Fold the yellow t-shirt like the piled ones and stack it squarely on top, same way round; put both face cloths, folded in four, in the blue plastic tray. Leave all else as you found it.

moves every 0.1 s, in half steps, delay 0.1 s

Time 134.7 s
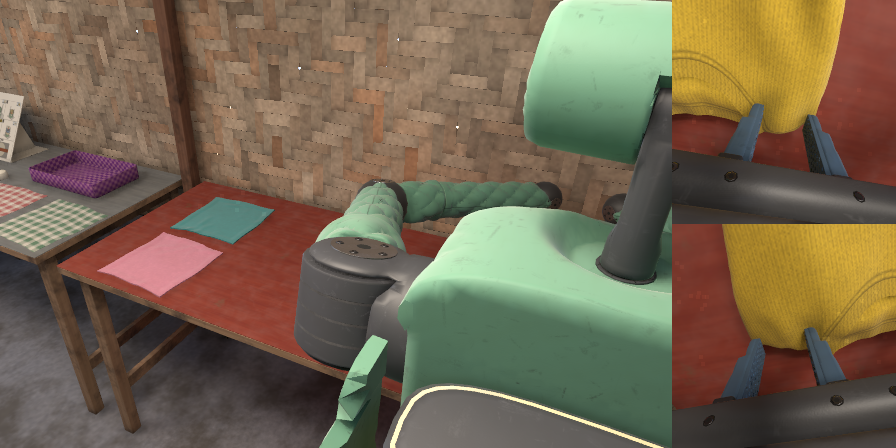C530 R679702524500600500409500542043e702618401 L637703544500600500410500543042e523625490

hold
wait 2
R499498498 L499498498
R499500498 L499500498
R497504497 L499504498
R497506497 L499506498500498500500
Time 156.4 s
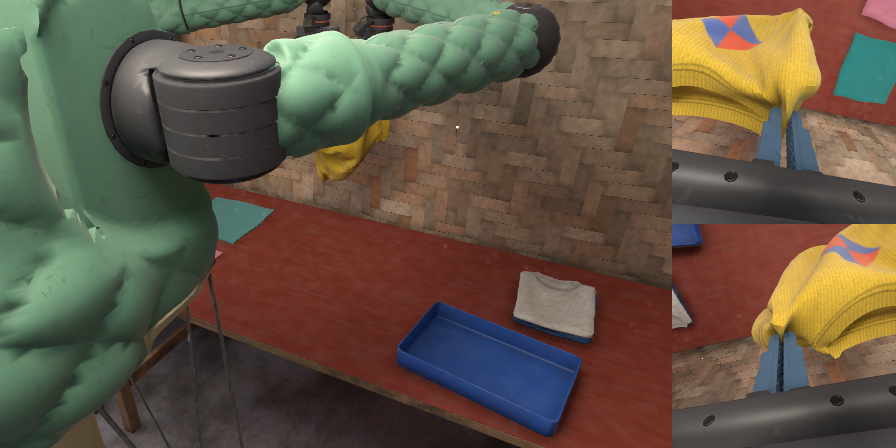C530 R528582582500600500411500546003e574535462 L489582602500600500411500546007e365545573

hold
hold
hold
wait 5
R505496507 L505496507
R510496518 L511496519
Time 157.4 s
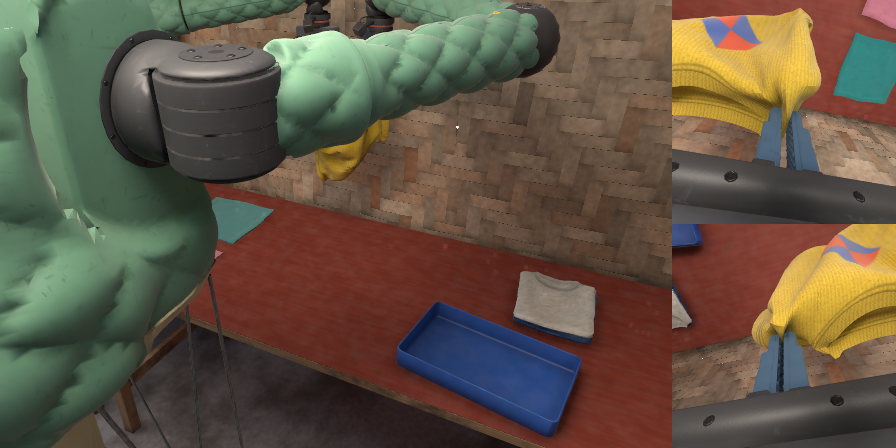C530 R528582582500600500411500546003e574535462 L489582602500600500411500546007e365545573

R517498530 L517498532
R522498539 L522498539
R524498545 L523496543
R523496543 L523496543
R523496541 L523496541
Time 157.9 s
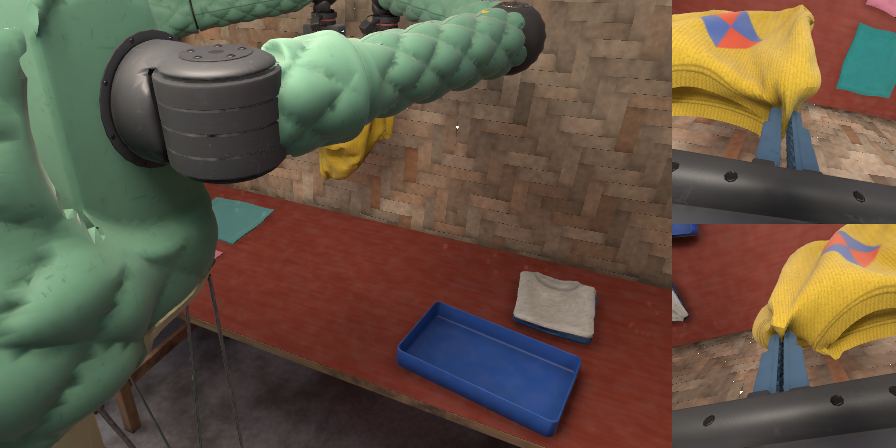C530 R533582591500600500411500546003e569535468 L494582611500600500411500546007e373544573

R523494541 L521494542e567492492
R523496541 L523494541502498499500
R522496539 L520496540
R520496533 L517496530
R514496521 L512496521
